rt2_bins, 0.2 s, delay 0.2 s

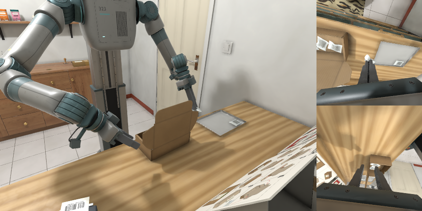R 626 -160 153, -4 67 -74, -100 -6 0, 40. L 518 268 140, 43 16 -89, -36 93 0, 2. Base. Camera 1107 -373 567, -74 50 -45, 55 83 2

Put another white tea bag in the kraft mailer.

0 128 128 128 128 128 128 175 133 86 126 129 126 122 248 128 128 128
